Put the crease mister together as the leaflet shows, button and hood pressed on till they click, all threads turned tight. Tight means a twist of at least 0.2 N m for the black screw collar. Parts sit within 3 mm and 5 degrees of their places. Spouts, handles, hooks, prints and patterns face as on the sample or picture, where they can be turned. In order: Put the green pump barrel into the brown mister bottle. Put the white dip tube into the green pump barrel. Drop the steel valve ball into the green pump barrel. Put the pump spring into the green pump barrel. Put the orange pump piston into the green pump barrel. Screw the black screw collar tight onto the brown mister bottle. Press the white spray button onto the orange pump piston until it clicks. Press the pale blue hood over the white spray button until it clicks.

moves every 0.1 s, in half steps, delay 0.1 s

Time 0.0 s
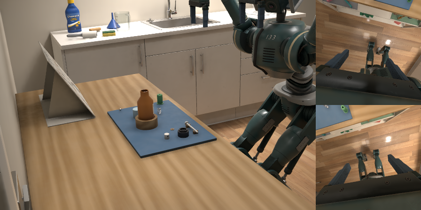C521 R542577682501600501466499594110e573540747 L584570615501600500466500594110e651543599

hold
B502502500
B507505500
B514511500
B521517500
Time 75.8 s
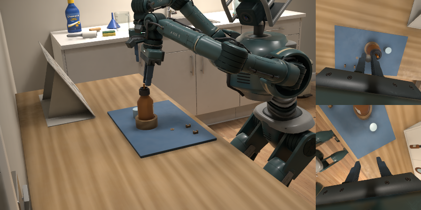C521 R481601630501600500400501492048e520549694 L482607580481598493465500593017e548576538

L485494525501476502500
hold
L500500500
L500500500
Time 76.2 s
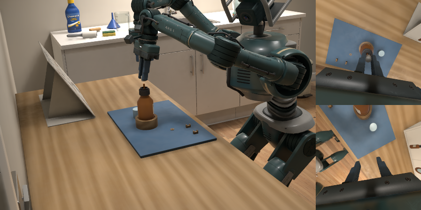C521 R481601630501600500400501492048e520549694 L480606584481598491455500589017e546575542

L500502500
L499510498
L499516498e502502495
L499522498e501504493
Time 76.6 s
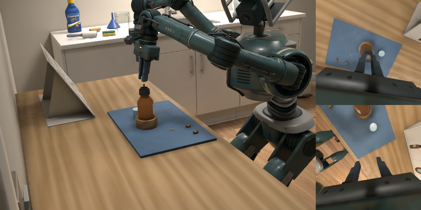C521 R481601630501600500400501492048e520549694 L480608584481598491455500589017e546575542

L499524498e499506494
L499526498
L500522500
L500526500501500497500
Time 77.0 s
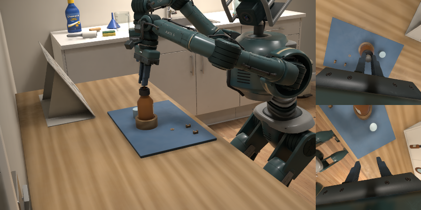C521 R482600630501600500400501492048e520548694 L480611583480598491455499589017e546576541

L500530500
L499530498
hold
hold
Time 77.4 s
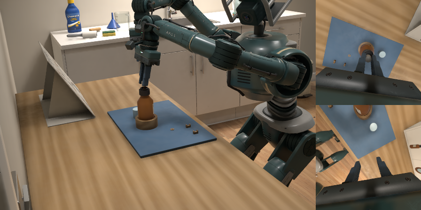C521 R482600630501600500400501492048e520548694 L480611583480598491455499589017e546576540

hold
L497514499
L497504499500502496510
L498502501499502498509
L500498500500500500500
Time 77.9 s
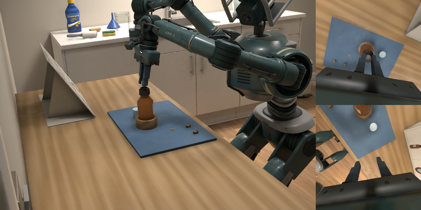C521 R481601630501600500400501492048e520549694 L480612583482598491455499590025e546577540

hold
hold
hold
hold
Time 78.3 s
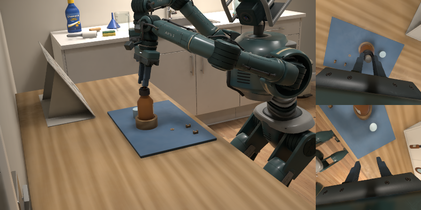C521 R481600630501600500400501492048e520549694 L480611583481598491455499589026e546576540

R495520485500498500507 L503484496
R487540469 L507468492
R481560451 L520462477
R478570442 L538470459
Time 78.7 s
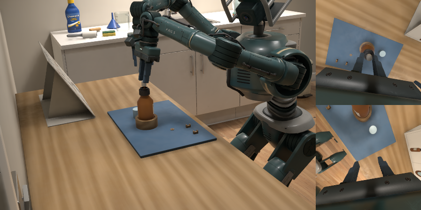C521 R480606626501600500400501491055e518550691 L481607582481598491455499589026e546575541

R478578435 L555488440
R476580436 L565510428e556510419
R476582441 L568528425e565516418
R479582448 L568538425
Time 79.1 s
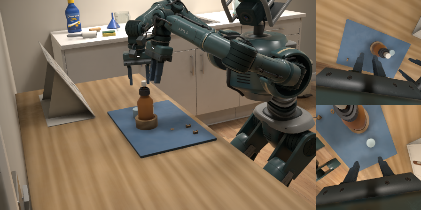C521 R474624611501600501400501491055e510558676 L494607567481598491455499589026e559576524

R485572460 L567542427
R490558474 L564542431
R494534487 L555536440499500498500
L544526452
